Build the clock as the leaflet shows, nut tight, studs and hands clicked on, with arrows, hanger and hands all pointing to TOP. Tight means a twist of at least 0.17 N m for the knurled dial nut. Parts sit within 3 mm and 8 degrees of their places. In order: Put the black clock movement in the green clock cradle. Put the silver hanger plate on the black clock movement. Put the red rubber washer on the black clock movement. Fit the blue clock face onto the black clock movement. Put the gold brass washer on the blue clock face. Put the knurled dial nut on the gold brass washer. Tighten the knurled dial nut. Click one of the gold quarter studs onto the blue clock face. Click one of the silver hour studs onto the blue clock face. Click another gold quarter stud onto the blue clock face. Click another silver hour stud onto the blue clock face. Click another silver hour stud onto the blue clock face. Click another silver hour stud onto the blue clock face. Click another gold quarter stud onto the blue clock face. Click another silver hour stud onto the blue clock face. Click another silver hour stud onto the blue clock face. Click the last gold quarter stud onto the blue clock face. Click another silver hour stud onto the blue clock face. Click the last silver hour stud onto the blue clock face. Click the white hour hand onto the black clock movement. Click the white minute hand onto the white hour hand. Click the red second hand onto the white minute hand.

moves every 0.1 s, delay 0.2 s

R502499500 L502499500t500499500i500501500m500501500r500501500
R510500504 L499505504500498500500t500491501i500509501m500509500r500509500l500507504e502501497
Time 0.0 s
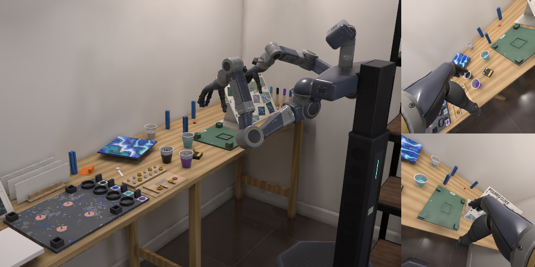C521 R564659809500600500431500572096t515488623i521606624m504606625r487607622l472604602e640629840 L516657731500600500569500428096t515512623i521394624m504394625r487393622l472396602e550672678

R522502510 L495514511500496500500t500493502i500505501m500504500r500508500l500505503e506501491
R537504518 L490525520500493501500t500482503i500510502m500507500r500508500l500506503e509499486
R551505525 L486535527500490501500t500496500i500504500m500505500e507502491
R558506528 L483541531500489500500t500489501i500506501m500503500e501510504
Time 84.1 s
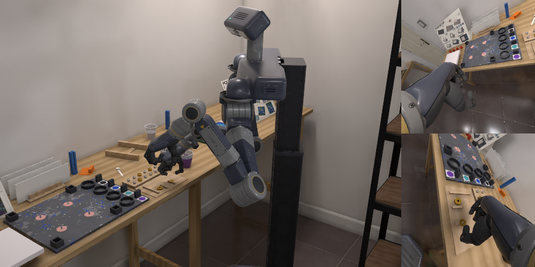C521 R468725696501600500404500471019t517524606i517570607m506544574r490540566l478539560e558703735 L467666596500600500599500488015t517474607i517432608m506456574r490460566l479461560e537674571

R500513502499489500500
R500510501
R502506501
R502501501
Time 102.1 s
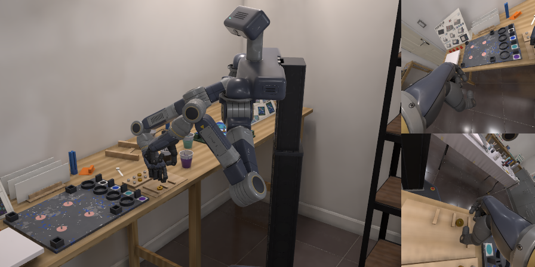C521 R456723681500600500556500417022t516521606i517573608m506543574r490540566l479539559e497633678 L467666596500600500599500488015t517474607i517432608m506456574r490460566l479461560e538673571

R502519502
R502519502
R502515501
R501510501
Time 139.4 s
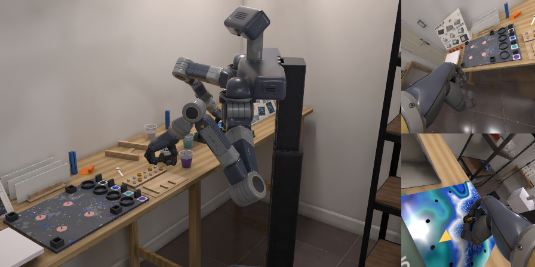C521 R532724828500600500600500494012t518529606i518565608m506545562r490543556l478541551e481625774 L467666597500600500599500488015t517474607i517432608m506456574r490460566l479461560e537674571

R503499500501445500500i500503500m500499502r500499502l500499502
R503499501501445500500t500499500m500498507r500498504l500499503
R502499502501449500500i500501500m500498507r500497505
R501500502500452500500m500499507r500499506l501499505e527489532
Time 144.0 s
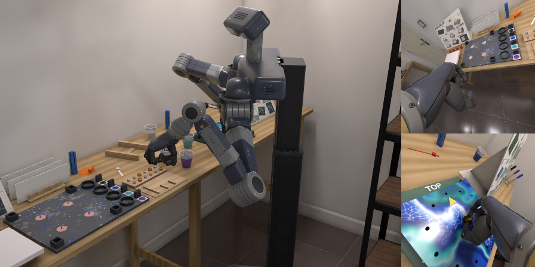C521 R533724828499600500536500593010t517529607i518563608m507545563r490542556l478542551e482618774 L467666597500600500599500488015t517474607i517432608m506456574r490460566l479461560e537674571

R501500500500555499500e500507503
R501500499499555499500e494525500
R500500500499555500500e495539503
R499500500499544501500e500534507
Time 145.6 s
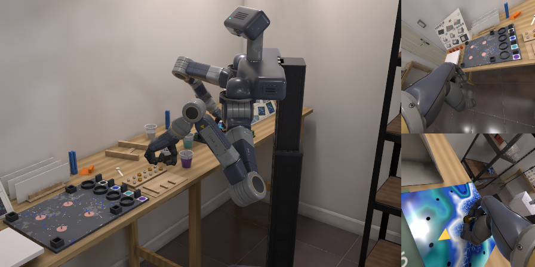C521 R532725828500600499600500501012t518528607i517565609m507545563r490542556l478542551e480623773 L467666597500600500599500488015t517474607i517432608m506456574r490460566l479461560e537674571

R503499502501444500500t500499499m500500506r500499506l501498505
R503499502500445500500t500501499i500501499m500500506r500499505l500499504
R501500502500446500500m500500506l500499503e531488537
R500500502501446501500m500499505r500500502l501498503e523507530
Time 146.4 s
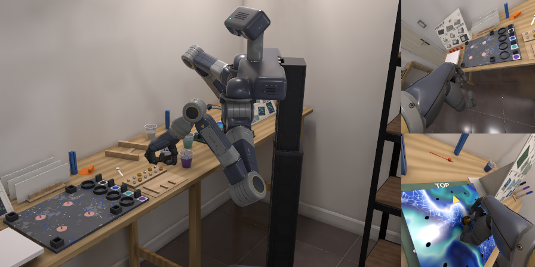C521 R533724829501600501491499600018t517524607i517569608m507543573r490540563l479538557e492616786 L468666597500600500599500488015t517474607i517432608m506456574r490460566l479461560e537674571

R502500501499444501500r500500502l500500501e523532520
R502501501499445500500e524525518
R502501500499445500500
R501500499500444500500e519518511
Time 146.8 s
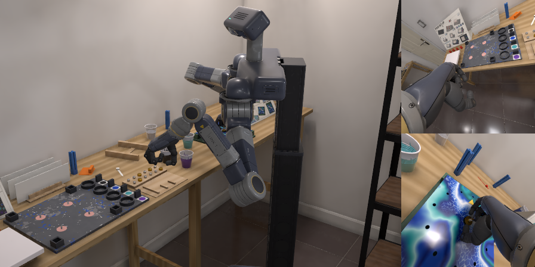C521 R532724829500600500419500558017t517524607i517569608m507544574r490540565l478539559e496635792 L467666597500600500599500488015t517474607i517432608m506456574r490460566l479461560e537674571

R500500499500447501500
R501499500499467501500
R502500500499488500500
hold
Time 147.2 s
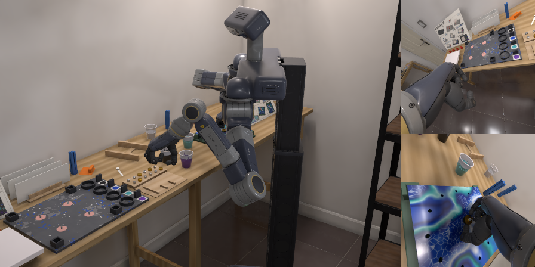C521 R531724829500600500402500478017t517524607i517569608m507544574r490540566l478539559e504644796 L467666597500600500599500488015t517474607i517432608m506456574r490460566l479461560e537674571

hold
Rt500503500i500497500
Rt500505500i500495500
hold
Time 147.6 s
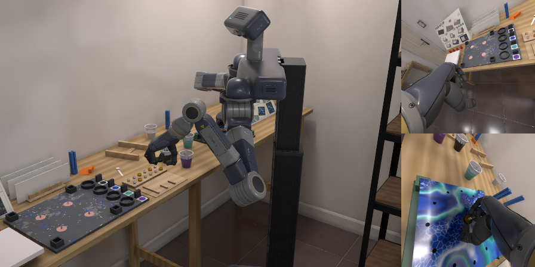C521 R532725829500600499405500468017t517525607i517569608m507544574r490540566l478539559e505646796 L467666597500600500599500488015t517474607i517432608m506456574r490460566l479461560e537674571

Rt501503500i501495500
Rt500498500i500499500
Rt500500498i500497498m500500499r500500499
Rt500504497i501495497m500500497r500500497l501501498
Rt501506497i502493496
R501499499500503500500i501494497m500500497r500500497l501501497e499494501
R501499499500521500500t501506498i501492497m500500497r500500497e497489501
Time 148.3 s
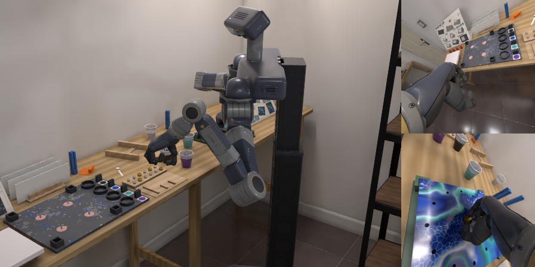C521 R532725829500600500405500468011t517528606i518564607m507544573r490540565l479539559e505645796 L467666597500600500599500488015t517474607i517432608m506456574r490460566l479461560e537674571

R502499500500542500500m500500497l500500498
R502499500501552500500t500506498m500500497r500500497l500500498e488480495
R502500499501554500500m500500497l500500498
R502500499500553500500e481476488
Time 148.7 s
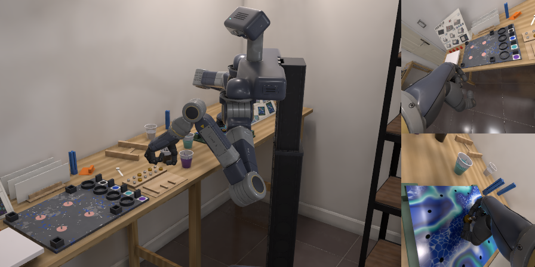C521 R532725829500600499400500501010t518529606i518564607m507544569r490540561l479540556e503642796 L467666597500600500599500488015t517474607i517432608m506456574r490460566l479461560e537674571

R501500499500553500500m500500497r500501497l500501498e479473484
R501500499500554500500
R501500499500553500500
R501500500500553499500m500501498r500501499l500501498e477475471
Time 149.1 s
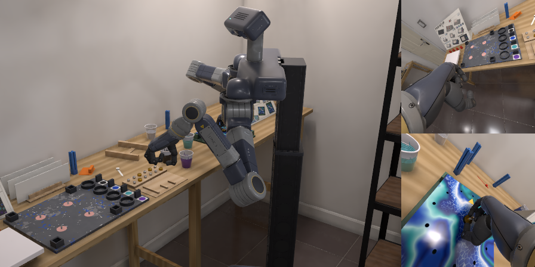C521 R532725829500600500433500574010t517529606i518564608m507544566r490540559l479540553e495631791 L467666597500600500599500488015t517474607i517432608m506456574r490460566l479461560e537674571

R501500500500554499500e482469473
R500500500500554500500
R499500500500553500500t503506497r499501499
R498500500500553499500
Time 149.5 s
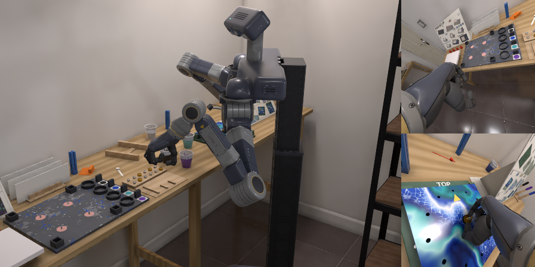C521 R533725829500600500499500600010t515530606i518563607m507545563r490541557l478541551e486619780 L467666597500600500599500488015t517474607i517432608m506456574r490460566l479461560e537674571

R496500501500554499500
R495499504500554499500t504507498i501493498r500501500e497504497
R496499505501553500500e494520498
R495500507501553500500e495533502
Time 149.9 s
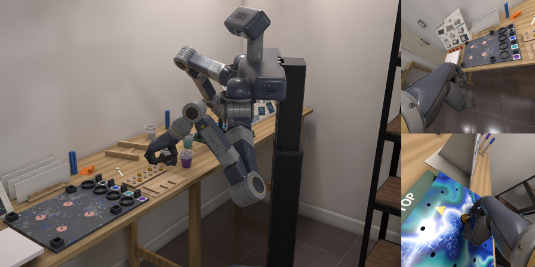C521 R534725827500600500580500560007t514531605i518561606m507545563r490542556l478542551e484612775 L467666596500600500599500488015t517474607i517432608m506456574r490460566l479461560e537674571

R495500508500550500500t505507497i501495498e501538510
R496500510500531501500t506507498i501495499e504524510
R498500511500510501500i501495498
Ri501494498
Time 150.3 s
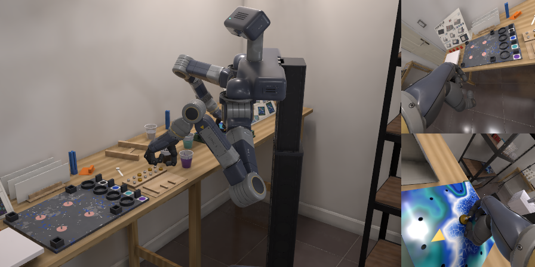C521 R533725825501600500598499482001t513535605i519557606m507545563r490543556l478542551e482624775 L467666596500600501599500488015t517474607i517432608m506456574r490460566l479461560e537674571

R500500511t505504498
Ri501493497
R500501511501496500500t505501499i500497498m500500502r500499501l500499501
R501501512501492500500t504495501i499505500m500498507r500498504l500499503
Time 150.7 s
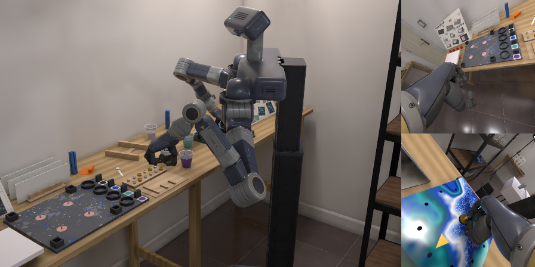C521 R532724825500600499596499472000t513538604i519557607m507545563r490543556l478542551e482626776 L467666596500600501599500488015t517474607i517432608m506456574r490460566l479461560e537674571

R501501512501484501500t504490503i499511501m500499507r500498508l501497506
R501501512501474501500t504488503i498512501r500499505l501499505
R499501511501460501500t505488504i499507501m500500506
R499500509500448500500t507491503r500500502l500500502
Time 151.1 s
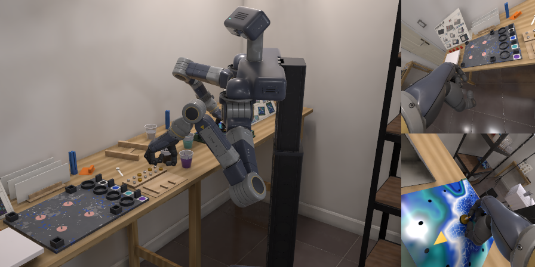C521 R533725826500600499599500488006t511533604i518564607m507543569r490541562l478539555e481625774 L467666596500600501599500488015t517474607i517432608m506456574r490460566l479461560e537674571

R502499504500444499500t503497500l501499502
R502499502501445500500t501501499r500500502l500500502
R501499501501463500500t499502499r500500502
R500500502501485500500l500500501
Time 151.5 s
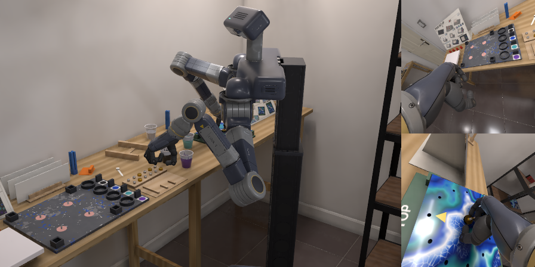C521 R533725828500600499581501559018t518523607i517568608m507543574r490541564l479539558e480618770 L467666597500600500599500488015t517474607i517432608m506456574r490460566l479461560e537674571

hold
hold
hold
hold
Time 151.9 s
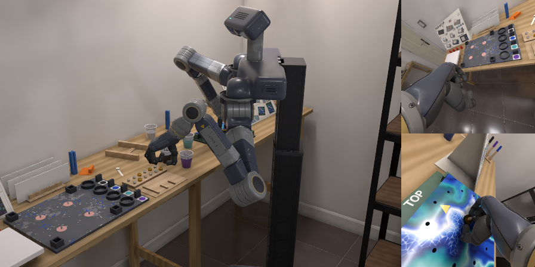C521 R532725828500600500565500576016t517525606i517568608m507543574r490541566l478539560e484613775 L467666597500600500599500488015t517474607i517432608m506456574r490460566l479461560e537674571

hold
R502500501
hold
hold
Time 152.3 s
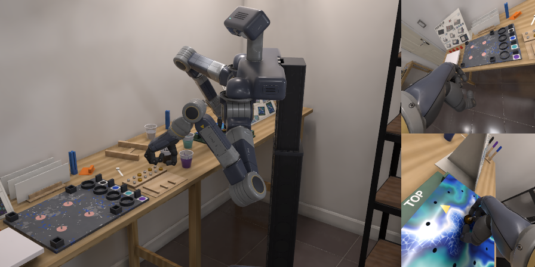C521 R532725828500600500565500576016t517525606i517568608m507543574r490541566l478539560e484613775 L467666597500600500599500488015t517474607i517432608m506456574r490460566l479461560e537674571

Rt500502500i500497500
Rt501505500i501495500
Ri501495500
Rt500504500i501495500
Rt499501499i500497499
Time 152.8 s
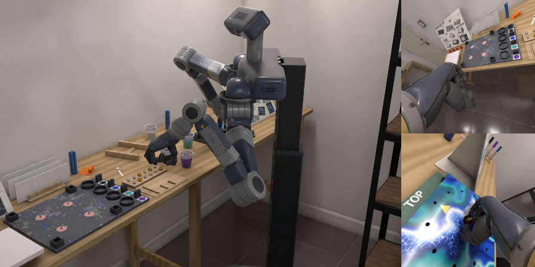C521 R533725828500600500565500576013t517527606i517566608m507543574r490541566l478539560e484613775 L467666597500600500599500488015t517474607i517432608m506456574r490460566l479461560e537674571

Rt500505497i501493496m500500497r500500497l501501498
Rt501510495i502490494
Rm500500497r500500497l501500497
Rt501512496i502488495m500500497r500500497l500500498
Rt501511496m500500497l500500498
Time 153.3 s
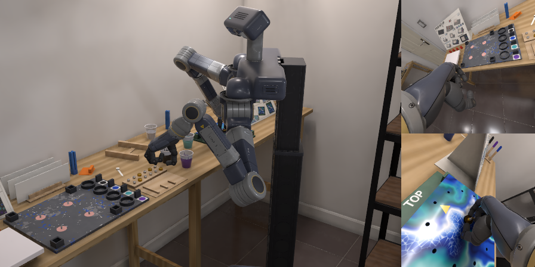C521 R533725828500600500565500576010t518529606i518564607m507543572r490541564l479540558e484613775 L467666597500600500599500488015t517474607i517432608m506456574r490460566l479461560e537674571

R501499501m500500497r500500497l500500498
R501500501500503500500t501508497i502491496m500500497l501501498
R501500501500507500500t500506497i501493496m500500497r500501497l501501498
R500500501500510500500t500508497i501492496m500500497l500501498
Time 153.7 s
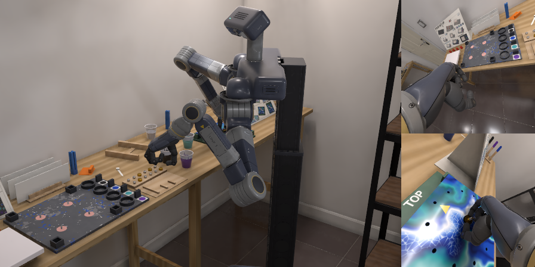C521 R533725828500600500566500575010t518529606i518563608m507543568r490541560l479540555e484613775 L467666597500600500599500488015t517474607i517432608m506456574r490460566l479461560e537674571

R500500501500512500500t501509496i502490495m500500497r500501497l500500498
R501500500500514500500t502510496i502489495m500501498l500500498
R501500500500516500500t503511495i502488494r500501498l500501498
R501500500500516500500m500501499
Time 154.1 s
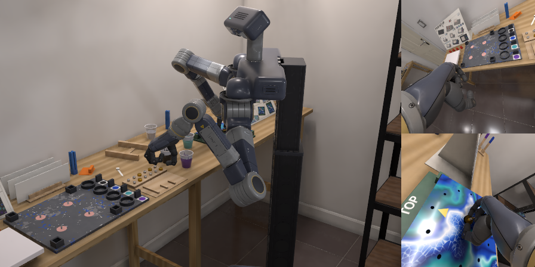C521 R532725828500600500577500564009t516529607i518563608m507544564r490542557l479541552e481615772 L467666597500600500599500488015t517474607i517432608m506456574r490460566l479461560e537674571

R501500500500516500500r499501499
R501500500500511500500
hold
hold
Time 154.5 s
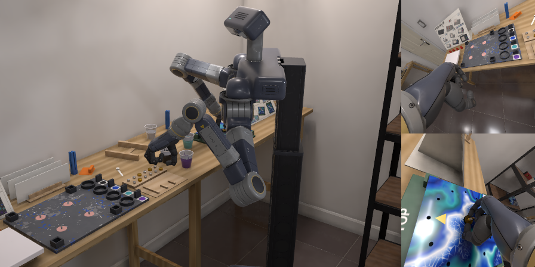C521 R532725828500600500590500544010t515529607i518563608m507545563r490542556l478542551e479619769 L467666597500600500599500488015t517474607i517432608m506456574r490460566l479461560e537674571

R501500500500501500500
R501500500500503500500t505514493i503487493r500501500
R501500500500505500500i503486493
R501500501500506500500
R501500501500508500500t505514493
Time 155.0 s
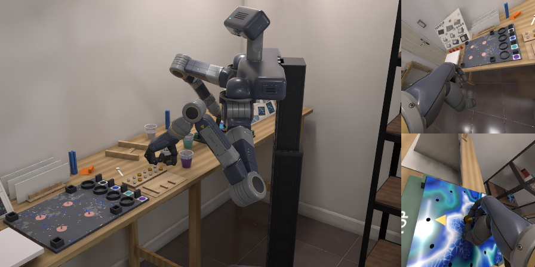C521 R532725828500600500591500542010t515529607i518563608m507545563r490543556l478542551e479620769 L467666597500600500599500488015t517474607i517432608m506456574r490460566l479461560e537674571

R501500501500509500500
R501500501499510500500
R501500501500511500500
R501500501500512501500
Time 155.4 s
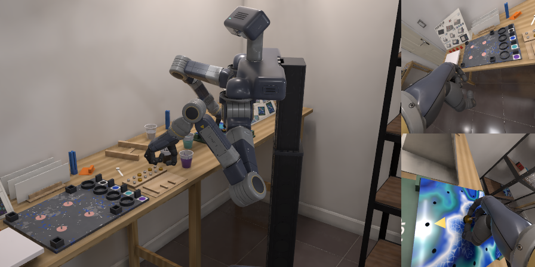C521 R532725828500600500595500531009t515530607i520563608m507545563r490543556l478542551e478622769 L467666597500600500599500488015t517474607i517432608m506456574r490460566l479461560e537674571

R501500501500511501500
R501500501500507500500
hold
Rt506514492
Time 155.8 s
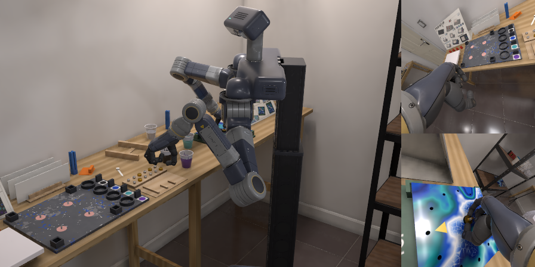C521 R532725828500600500599500515009t516530607i520563608m507545563r490543556l478542551e479624770 L467666597500600500599500488015t517474607i517432608m506456574r490460566l479461560e537674571

hold
Rt505511495i501489494
Rt501504498i500496498
Rt499499500i500501500
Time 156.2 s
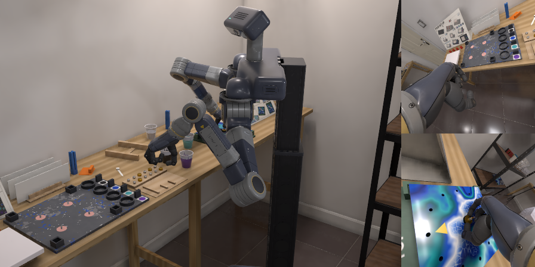C521 R532725828500600500599500513009t516530607i520563608m507545563r490543556l478542551e479624770 L467666596500600500599500488015t517474607i517432608m506456574r490460566l479461560e537674571

Rt499497500i500502500
Rt500496501i500503500
Rt500495500i500504500
Rt501497500i499504500m500499505r500498504l500498504
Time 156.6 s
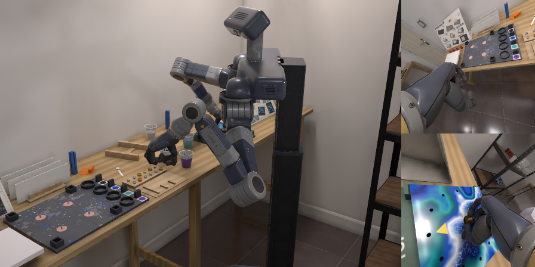C521 R532725828500600500599500513012t515528607i519565608m507545563r490543556l478542551e479624770 L467666597500600500599500488015t517474607i517432608m506456574r490460566l479461560e537674571

Rt501499499i498503499m500498507r500499503l500499503
Rm500498507r500498507l501498506
Rm500500506r500499504l501499504
Rr500500504l500500503
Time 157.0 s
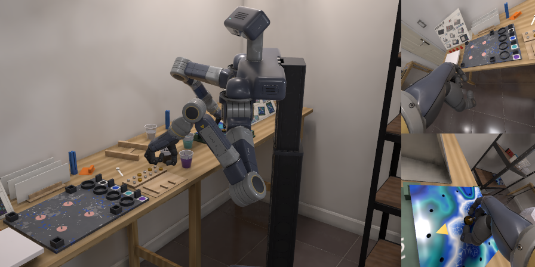C521 R532725828500600500599500513017t516524607i518569608m507543569r490542559l478540554e479624770 L467666597500600500599500488015t517474607i517432608m506456574r490460566l479461560e537674571

Rt501500500m499501503r500500502l500500502
Rr500500502
Rm500500501
Rr500500502l501500501
R501500500500496500500t500502500i500499500r500499501
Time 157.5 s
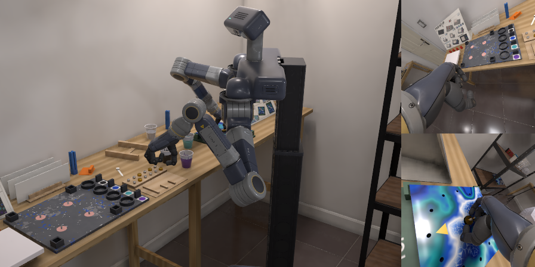C521 R532725828500600500599500513017t517524606i517569607m506543574r490541565l478539558e479624770 L467666597500600500599500488015t517474607i517432608m506456574r490460566l479461560e537674571

R501500500500489500500t500504499i500496499m500500498r500500499l500500499
R501500499500480500500t500501500i500499500m499500500r500499500l500500501
R501499500500470500500m500500501r500500501l500500501
R501499500500473500500m500500501
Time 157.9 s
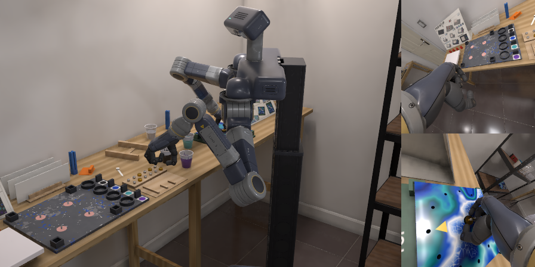C521 R532725829500600500597500525014t517527606i517567607m506543573r490541565l479539559e479623769 L467666597500600500599500488015t517474607i517432608m506456574r490460566l479461560e537674571

R501500499500487500500t500499500
R501500500
hold
hold
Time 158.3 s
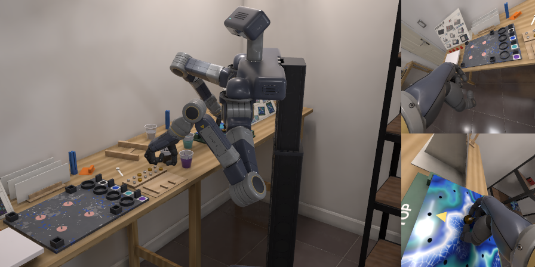C521 R532725828500600500585500553015t517526606i517568607m506543574r490540566l479539560e479619769 L467666597500600500599500488015t517474607i517432608m506456574r490460566l479461560e537674571

Rt500505500i500496500
hold
Ri500495500
Rt500498500i500498501
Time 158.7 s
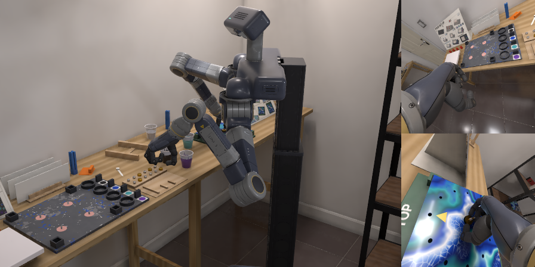C521 R532725828500600500585500552013t517527606i517566607m506543574r490540566l479539560e479619769 L467666597500600500599500488015t517474607i517432608m506456574r490460566l479461560e537674571

Rt501502498i501497498m500500499r500500499l500500499
Rt501507496i502493496m500500497r500500497l501500497
Rt501512495i502490494m500500497
Ri501491496m500500497r500500497l501501497
Rt501512496i502489496m500500497r500500497l501500497
Rm500500497l500500498
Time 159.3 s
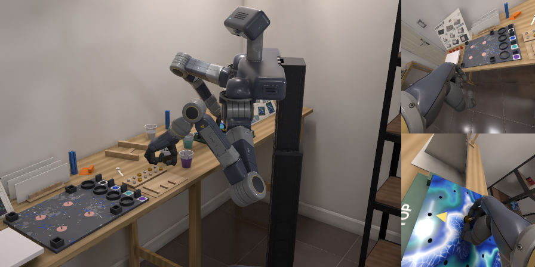C521 R532725828500600500585500552011t518528606i518564607m506543572r490540564l479539558e479619769 L467666597500600500599500488015t517474607i517432608m506456574r490460566l479461560e537674571

Ri502489495m500500497r500500497l500500498
Rm500500497l500500498
R501501500500502501500m500500497r500501497l500501498
R501500500500506501500
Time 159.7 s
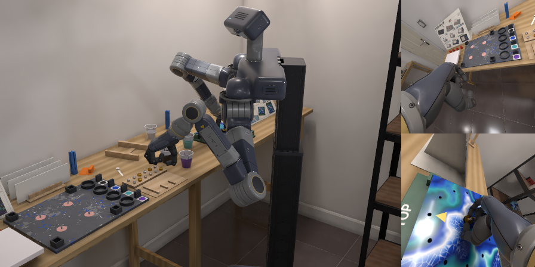C521 R532725828501600500585500552010t518529607i519564608m506543568r490540561l479540555e479619769 L467666596500600500599500488015t517474607i517432608m506456574r490460566l479461560e537674571

R501500500500510500500m500501498r500501498l500501498
R501501500500512500500
R501501500500514500500
R501500500500515500500m500501498r500501499l500501499
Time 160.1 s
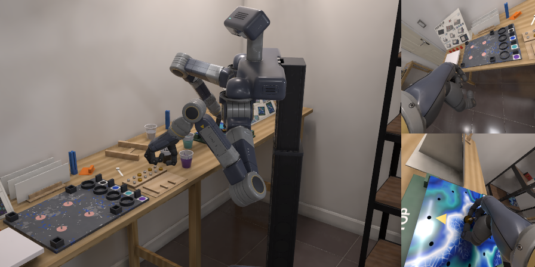C521 R532725828500600500589500545010t516529607i518564608m506544565r490541558l478541552e479620769 L467666597500600500599500488015t517474607i517432608m506456574r490460566l479461560e537674571

R501500500500515500500
R501500501500516500500t504509496i501491496
R501500501500512500500t504510495i501490495r499501499
R501500500500506500500t504511495
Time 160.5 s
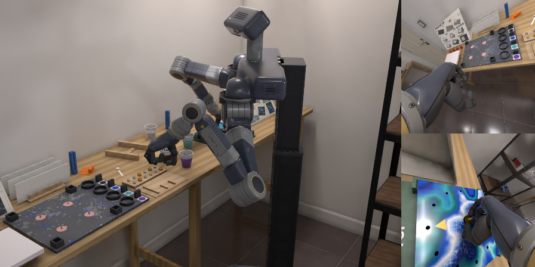C521 R532725828500600500597500524010t515529606i519563607m506545563r490542556l478542551e478623769 L467666597500600500599500488015t517474607i517432608m506456574r490460566l479461560e537674571

Rt505511495
hold
hold
hold
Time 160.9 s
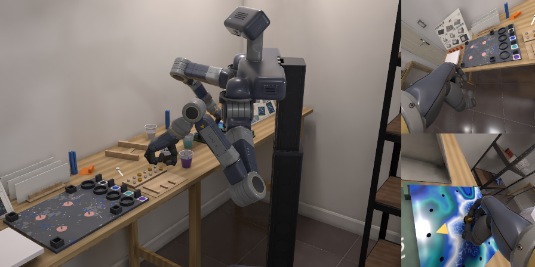C521 R532725828501600500599499513010t515529607i518563607m506545562r490543556l478542551e479624770 L467666597500600500599500488015t517474607i517432608m506456574r490460566l479461560e537674571

R501500500499501501500t505513494i502488494
R501500500500503501500t505514493
R501500500500505500500i502487493
R501500500500506500500
R501500500500508500500t506514493
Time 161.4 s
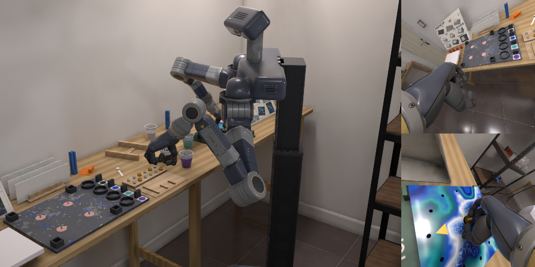C521 R532725828500600500599500511010t515530607i519563607m506545562r490543556l478542551e479624770 L467666597500600500599500488015t517474607i517432608m506456574r490460566l479461560e537674571

R501500500500509500500
R501500500500511500500
R501500500500512500500
R501500500500512500500
